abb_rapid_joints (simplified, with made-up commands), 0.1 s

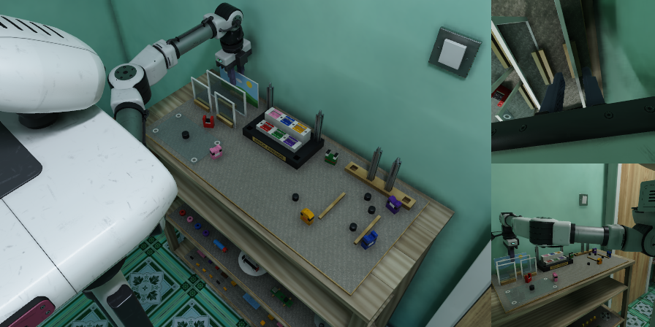R joints -60 95 89 62 -94 -88 -92, 827 316 92, 8 0 -100, 100 -1 8, 27. Torso joints 604. Base. Camera 65 -507 946, 45 48 -75, 70 -72 -4
MoveAbsJ [-60.3,94.8,89.3,62.4,-93.8,-88.2,-91.6], v10, fine, tool0;
g_MoveTo 26.5;
Set_torso [603.7];
Set_base [0.0,0.0,0.0];

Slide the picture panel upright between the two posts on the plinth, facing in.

MoveAbsJ [-60.4,94.9,89.5,62.4,-94.0,-88.0,-91.6], v10, fine, tool0;
Set_base [-0.2,-0.2,0.0];
